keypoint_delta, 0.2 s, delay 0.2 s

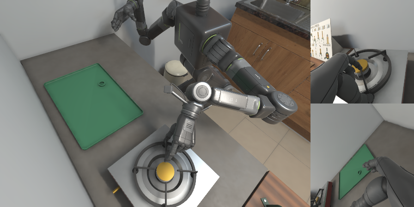R -128 433 879, 26 16 -95, -93 29 -21, 96, tips 15 -12 123, 21 106 124, 4 106 125, -13 107 122, -28 104 102. L 91 528 215, -37 90 -22, 5 26 97, 44, tips 14 -7 124, 15 -87 125, 6 -45 62, -10 -43 56, -22 -42 51. Camera 1456, 8 79 61, 100 -10 0

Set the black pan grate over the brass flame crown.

R500500500 L500501501501503510500496488t500509500i500493500m500501506r500502506l500501503
